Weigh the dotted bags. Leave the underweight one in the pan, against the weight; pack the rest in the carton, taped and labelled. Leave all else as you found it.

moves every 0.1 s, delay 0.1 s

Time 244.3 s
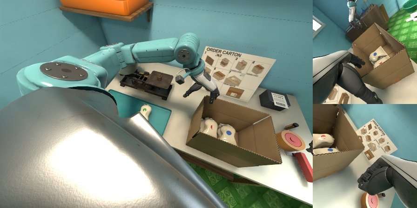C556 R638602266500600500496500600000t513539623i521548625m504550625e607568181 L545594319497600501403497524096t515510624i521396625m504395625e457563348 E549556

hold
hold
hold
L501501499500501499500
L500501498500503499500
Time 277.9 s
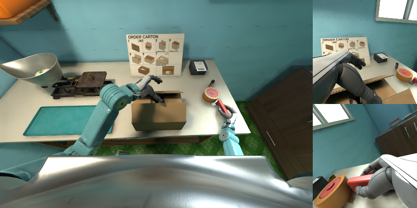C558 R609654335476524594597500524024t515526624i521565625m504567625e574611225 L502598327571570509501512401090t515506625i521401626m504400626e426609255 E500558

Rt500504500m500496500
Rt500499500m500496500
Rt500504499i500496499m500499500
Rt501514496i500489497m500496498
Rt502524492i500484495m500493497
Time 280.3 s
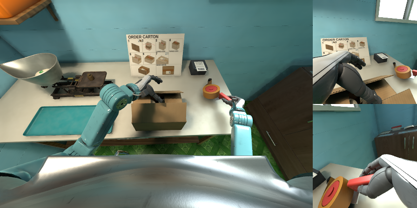C558 R608636341479555581597501524017t511531624i522560625m505564625e570612228 L502598327571570509501512401090t515506625i521401626m504400626e426609255 E500558

R494460529476500496500e521489560
R493463533476500495500
R493466536476500495500
R493465534477500496500 L500500500
R496460521483500498500
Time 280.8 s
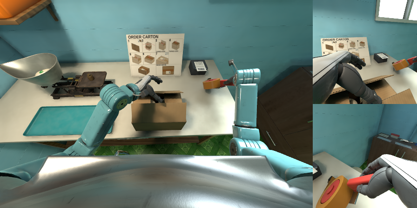C558 R604615359487588546597503522017t514530624i521561625m505563625e580604260 L502598327571570509501512401090t515506625i521401626m504400626e426609254 E500558

R498457506489500499500
R499471499
R500488499
hold
hold
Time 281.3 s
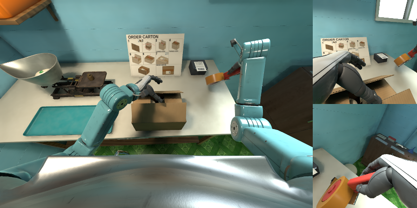C558 R603601361489594532598504522017t516530624i521561625m505562625e581594278 L502598327571570509501512401090t515506625i521401626m504400626e426609254 E500558

R500498500
R500493500e489497502 L500494499e507498496
R500486500e475491505 L500488500e514493491
R499483500e469486506 L500485499e516488490
R499488499e469488505 L499489499e514490490
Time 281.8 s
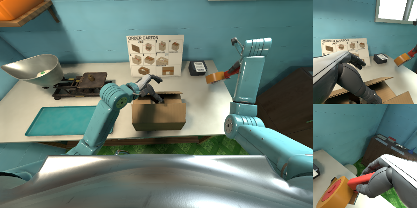C558 R604601362488594533597505522017t516531624i521561625m505562625e576595280 L502598328571570509501512401090t515506625i521401626m504400626e429611253 E500558

Re474494504 Le511496493
hold
hold
Rt506526490m500492497
hold
L500499500 B500502501
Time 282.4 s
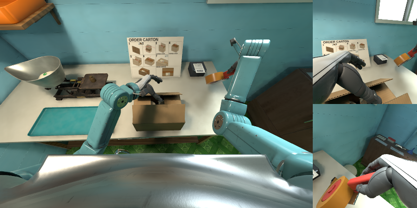C558 R603602363488594532598505522017t516531624i521562625m504562625e566594282 L502598328571570509501512401090t515506625i521401626m504400626e433611251 E500558

B500510505
B501524513
B502539522
B502549528
B501553531
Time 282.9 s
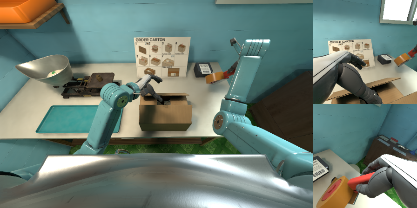C558 R603602363488594532598505522017t516531624i521562625m504562625e561594283 L502598328570570509501512401090t515506625i521401626m504400626e429611251 E500558

R500498499501500500500 B501552530
B501546527
B501535520
B501520512
hold
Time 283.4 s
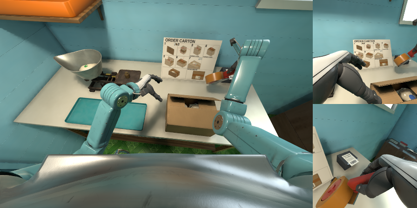C558 R604601363489594533598504522017t516530624i521562625m504562625e567594282 L502598328571570509501512401090t515506625i521401626m504400626e434611251 E500558

R505500499
hold
hold
hold
hold
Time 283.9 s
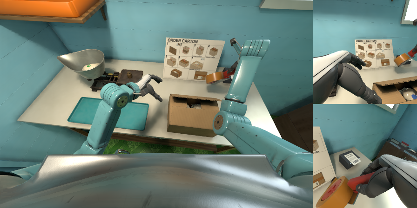C558 R604602363489594533598504522016t516531624i521562625m504562625e565594282 L502598328571570509501512401090t515506625i521401626m504400626e433611251 E500558

hold
hold
hold
R513489491499489502500e526499495 L527503496500501500500e501497511
R527479483498477504500e544496493 L554507491500503500500e505493523
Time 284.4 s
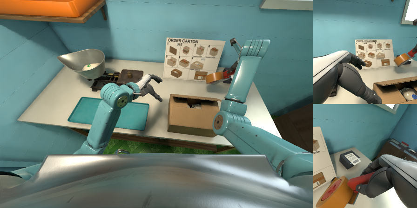C558 R604601363489594533598504522016t516531624i521562625m504562625e566594282 L502598328571570509501512401090t515506625i521401626m504400626e433611251 E500558

R534474478497472505500t503526490 L565509489500504500500e510491530
R532474479497472505500 L565509489500503500500e516489530
R530474480497472505500 L563509489500503500500e529490521
R530474480496473506500 L563509489500504499500e534488520
R530473478495476507500 L565508488500504499500e532483527
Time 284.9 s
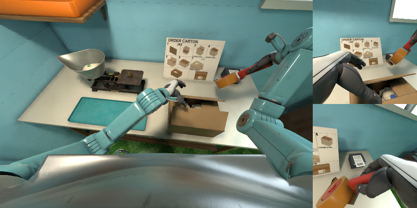C558 R618590352470594516576513564016t516531624i521562625m504562625e588588280 L534603323571570505495512401090t515506625i521401626m504400626e442606264 E500558

R527472478493481507500e537465502 L564508489500503500500e533476532
R519470478489490508500e549460487 L561510490500503500500e535471530
R512469477485500509500e559452472 L557512490500503500500e536469525
R507472476482510510500e553448468 L541522493500503500500e526477516
R501476478481517509500e539447474 L522532496i500502500m500502500e514487508
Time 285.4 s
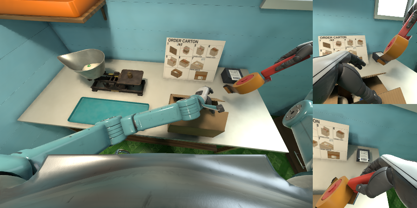C558 R630575340456589490553535577016t516531624i521562625m504562625e613568275 L568609317571570501489512401090t515506625i521401626m504400626e460593279 E500558

R496480483483519508500e525453480 L507534499t500494500i500507500m500507500e505493505
R493484487485520506500e516458486 L501529500500500499500t500490500i500504500m500510500e502497502
R493487489486519505500e510463491 L500528500t499503499i500504500m500499500e502502497
R493488490487517505500e506467493 L500526500i500504500
R492488491488516505500e504468496 L499526499t498508499
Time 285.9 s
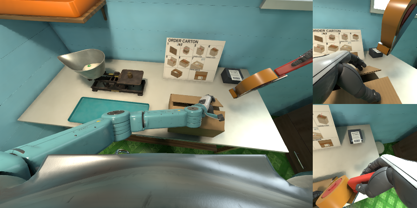C558 R628565331443580481567559546016t517531624i521563625m504562625e626544265 L574623316572570500488513402078t517499625i521406626m505407625e464589281 E500558

R489487491488515504500t501525490i499481493e501470497 L499521500t497495500i500500501m499504500e503502496
R485487492488515503500e499471498 L499514500t496487501i500502500m498508500e502500498
R483487492489515502500e498471498 Lt496481501i500507500m498509500e501500499
R474485494490514500500e497474500 Lt496481501m498510500
R458484497490512498500e493474505 Lt495484500i500506500m498511500
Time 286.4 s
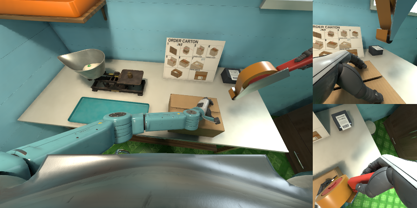C558 R620558325432572483572569507016t518532624i521563625m504562625e627528262 L574630316572569499487512402078t521500625i521412626m506402625e465590280 E500558

R444485502493508495500e489475512 Lt495488500i500505500m498512501
R439487506497503493500t500524490e486475514 Lt495490499i500505499m498512500
R438488508498500492500e480470519 Lt494495499i500501500m498509500
R439489508499500492500e475471523 Lt494501499i500497500m498506500
R438491508499500493500e472477526 Lt495505499i500494500m498504500
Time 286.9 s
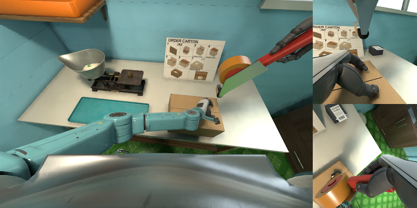C558 R591551326439578484579560490016t518531624i521563625m504562625e620513268 L574630316572569500487513402054t521484625i521421625m506409625e465590280 E500558

R437493507499500493500t499525490e467478528 Lt495507500i500495500m498503500
R437496505499500493500e461474526 Lt495508500i500496500
R438499503500500494500e459477524 Li500497500
R438502503500500494500e455483525 Lt495508501m499501501
R438505502499500494500e451489526
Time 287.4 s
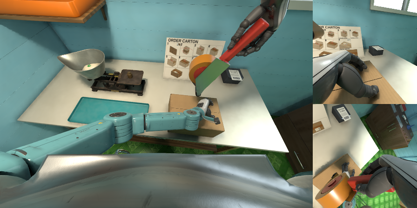C558 R558549329452586482588547489016t517531624i521563625m504562625e601500282 L574630316572569500487513402059t521486624i521413626m506410625e466590280 E500558

R439510501499500494500e450494524 Lt495508500i500499500
R441516500499500493500t498525490e447499523
R444523498499500492500e444504521 Li500499500
R446528497499499491500e442510518 Lt494508500
R453533496500500491500e446516515 Lm498501500
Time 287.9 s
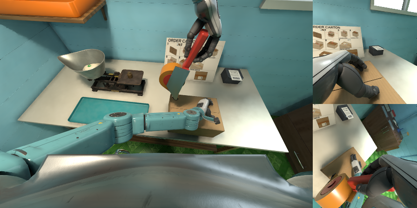C558 R525557329466592480594532488016t516531624i521563625m504562625e572498296 L574630316572569500488513402062t521488625i521412626m506410625e465590280 E500558

R462536496500500493500e454519512
R474539497499500494500e466523510
R485541497500500495500e479532513
R490542497500500495500e489541514
R492541498500500496500e491545513
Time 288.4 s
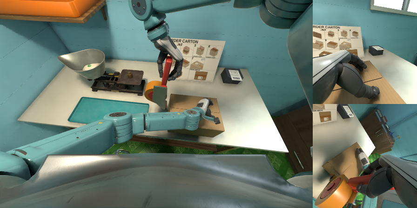C558 R508575328480595478598518488016t515531624i521562625m504562625e550510303 L574630316572569500487513402063t521489625i521412626m506410625e466590280 E500558

R494530499500500497500e493534508 Le500501497
R498513499
hold
R501499500500500501500
hold
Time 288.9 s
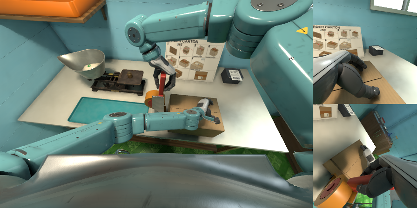C558 R505591327486597478599512488016t514531624i521562625m504563625e547524306 L574630316572569500487513402064t521489625i521412626m505410625e465590280 E500558

R503499499498500500500
R508499496496500498500e504508502
R510499496496500494500t502525491i499483494e503514502
R509499498498500491500e493509501
R506499499498500489500e483498497
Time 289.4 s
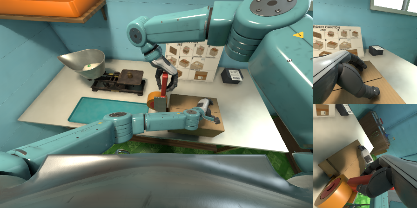C558 R507591325488596474599509487016t514531624i521562625m504563625e548527307 L574630316572569500487513402064t521489625i521412626m505410625e465590280 E500558

R506498499498500488500e478490495
R508498499499499488500e477489493
R508499499499499487500t506529489i500490495m500494497e476491492
R507495500499500489500e478492493
R506492500t511532489i500495498m500495498e487491495
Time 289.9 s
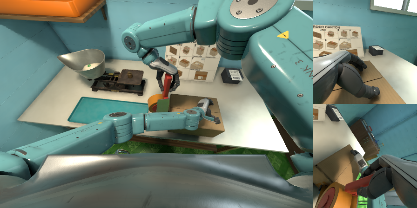C558 R511591324508595471599489488018t509525625i520555623m504561624e538524304 L574630316572569500487513402064t521489625i521412626m506410625e466590280 E500558

R504490500500499496500t509533488i500492497e495491496
R503490500t508531489i500489496m500492497e495492497
R503491500
Rt506529489m500492496
hold
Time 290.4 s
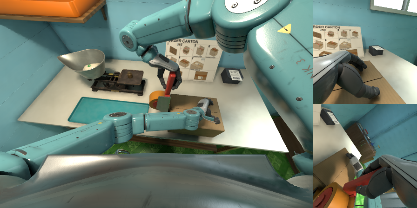C558 R513587324512595471598484488018t514528625i521559625m504562626e535519302 L574630316572569500487513402064t521489625i521412626m506409625e466590280 E500558

hold
R505500500499500498500
R508502500
R509503500
R510501500e507503503
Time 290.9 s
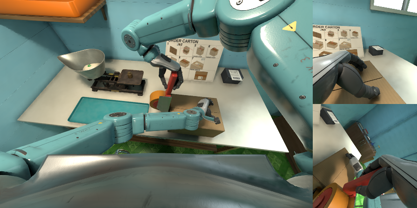C558 R514587324512595470598484488018t514527625i521558624m504562625e537519303 L574630316572569500487513402064t521490625i521412626m505410625e466590280 E500558

R509494500e507500502
R507486499499500498500e503492499
R506482499e502487496
R506483499500500498500t507531489i499491496e500488497
R505489500
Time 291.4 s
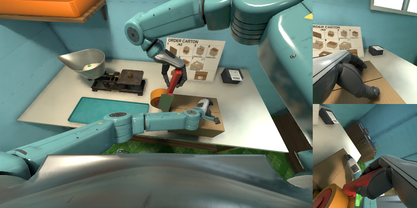C558 R517582324510595470598486488018t513526625i521558624m504561625e541515303 L574630316572569500487513402064t521490625i521412626m505410625e466590280 E500558

hold
hold
hold
R505492500499499497500
R508486500499499498500
R512485499500500500500t508531489
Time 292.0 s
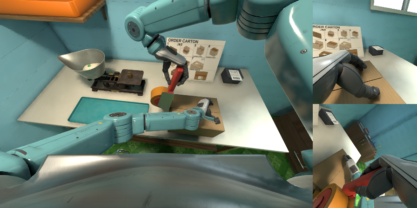C558 R517579324509595470599488489019t514526625i521558624m504561625e543512302 L574630316572569500487513402064t521490625i521412626m505410625e466590280 E500558

R517488498500500501500
R520494498500500503500
R522498498501500505500
R522501497501500507500
R522502497501500508500i499486495
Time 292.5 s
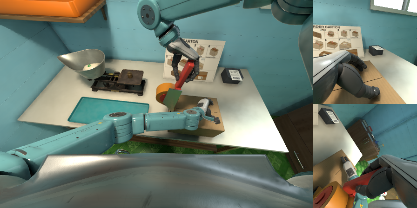C558 R525574323501596472599496489017t517529624i521561625m504562625e555506301 L574630316572569500487512402064t521490625i521412626m505410625e465590280 E500558

R523504498501500507500t501527489i499484494
R525505498500500507500
R527506497500500506500
R528507497500500506500
R528507496500500505500e530500491
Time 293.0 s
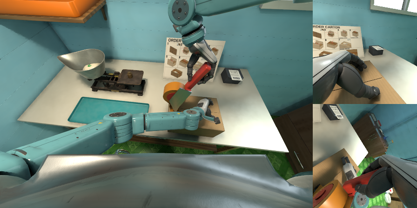C558 R536575322487596473599510489017t518529624i521561625m504562625e574504299 L574630316572569500487512402064t521490625i521412626m505410625e465590280 E500558

R525507496500500505500i499487495e527501491 L498504499
R516506498e515502495 L498493498i500499500m499501500
L497482493t495507499i500498500m499500500
L495480476498504501500i500497500m500498500
L492488460495510502500t499503500e483500507
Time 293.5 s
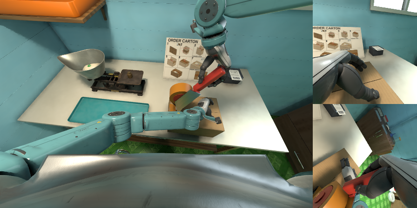C558 R546577320477594475597521489018t516528624i520560624m504562625e587504294 L573626315571570500488512402069t516495625i521411626m504410625e464590281 E500558

L492496460491516503500m500499500e482493515
L492501468488521505500e484485521
L492504472486523505500e488485518
L493505475487522504500e492489512
L495511482492515503500e495501501
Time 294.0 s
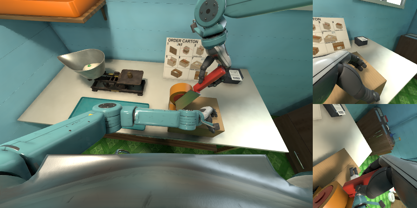C558 R547577320478594474597520489018t516528624i520560624m504562625e587504294 L569624295562572467459494409074t515498625i521409626m504409625e455586288 E500558

Rt503529489 L496518490496507501500e498507494
L498514495
hold
hold
hold
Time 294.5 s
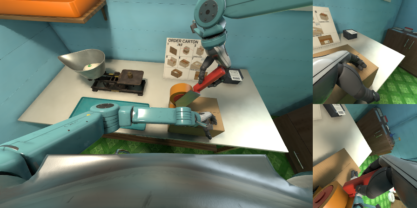C558 R547577320478594475597520489018t516528624i520560624m504562625e587504294 L567628289556570455447488416075t515498625i521409626m507408624e454587288 E500558

Lm497501502
R506503499500500499500
R520504497500500500500 Lm496501502
R532505496500500501500 Lm496501502
R537504496500500501500 Lm495501502
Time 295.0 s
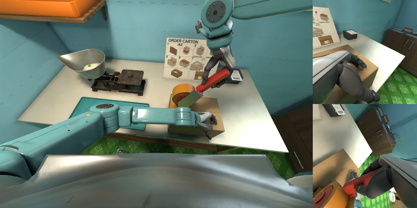C558 R552578320476594475597522489018t515528624i520560624m504562625e591504293 L567628289556570455447489416075t515498625i521409626m507408625e454588288 E500558

R537504496500500501500 Lm495501502
R537504496500500501500 Lm495501502
R536504496500500501500 Lm494501502
R536504496500500500500
R536504495500500500500e520506481 Lm494501501
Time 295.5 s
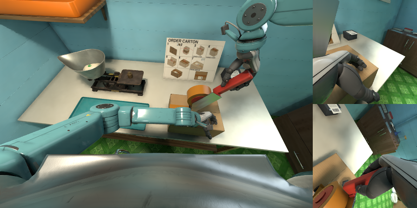C558 R570579317470592476595528489018t515528624i520560624m504562625e608508282 L567627289556569455447489416074t515498625i521409626m505409626e454588288 E500558

R537504496500500500500e519506480
R537504496500500500500e518508481
R537503496500500500500
R535503496
R534504496500500499500
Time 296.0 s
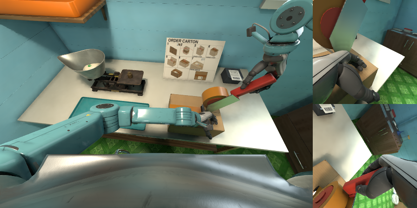C558 R589580315466591476594532489018t515528624i520560624m504562625e619513270 L567627289556569455446490416074t515498625i521409626m504409625e454588288 E500558

R532504497500500500500
R531504497500500500500e512516485
R531503497500501500500
R531504497500501500500
R530503497500500500500
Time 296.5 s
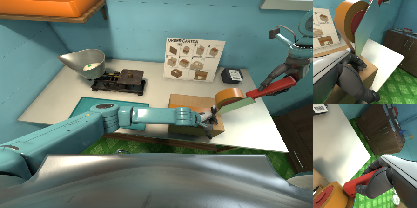C558 R605580313462590477593536489018t515528624i520560625m504562625e627520260 L567627289556569455446490416074t515498625i521409626m504408625e454588288 E500558

R529503497500500500500
R528505497501500503500
R524509497502499511500t502529489i500488496
R520512498503498518500
R518514498504498521500
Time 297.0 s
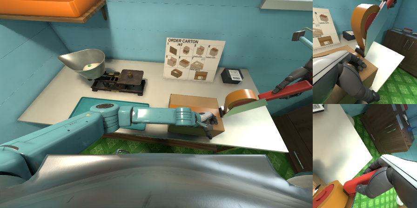C558 R619583311450584478587549491017t516530624i520561625m504562625e631527252 L567627289556569455446490416074t515498625i521409626m504409625e454588288 E500558

R518513498505499521500i500485494
R517513498504499522500
R517513498504498521500
R519513497504498516500
R521513496504497513500e499507506 Le502501499
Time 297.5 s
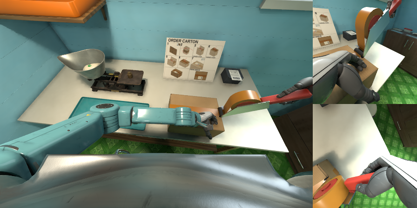C558 R627590309423561481562578498016t517531624i521563625m504562625e632533248 L567627289556569455446490416074t515498625i521409626m504409625e454588288 E500558

R522514496503497512500t499525490i500484494e497506511
R520515497503497511500e495504515
R517514498502498509500e495505518
R511511499501499507500
R506506499
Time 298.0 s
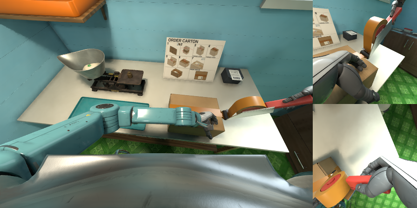C558 R637596307413546480546589504016t517531624i521563625m504562624e631535254 L567626289556569455446490416074t515498625i521409626m504409625e454587287 E500558

Rt498526490i499484495 Lm495500501
hold
hold
R495503501501501504500
R491507501501501506500
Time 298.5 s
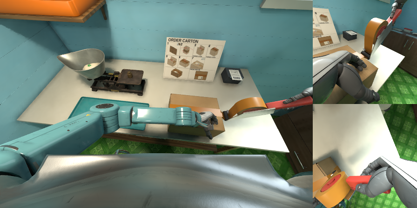C558 R637597307413545480545589504016t517531624i521563625m504562624e630536256 L567626289556569455446490416074t515498625i521409626m504409625e454588288 E500558

R490508501500501506500
R491508501500500505500
R495510501t497526489
R497511500501500503500
R497512500
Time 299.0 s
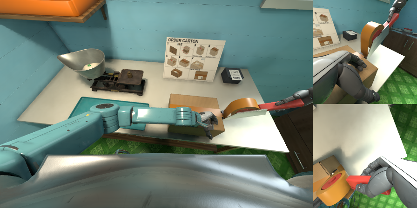C558 R633602308410540481540592505016t517531624i521563625m504562624e630538257 L567626289556570455446490416074t515498625i521409626m504409625e453588288 E500558

R497511500
R497507501
hold
hold
hold
R485490501498500495500 Lm496500502
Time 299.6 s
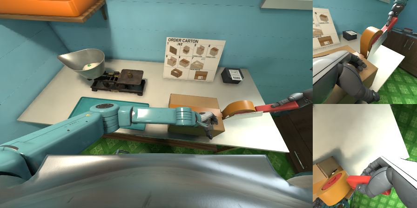C558 R633606308410540482540591505016t517531624i521563625m504562624e629539258 L567626289556570455446490416074t515498625i521409626m504409625e453588288 E500558

R472481503497500487500
R466476504498500484500
R467476504498500484500t496525489m501493498
R468477505498500484500
R470479505498500486500
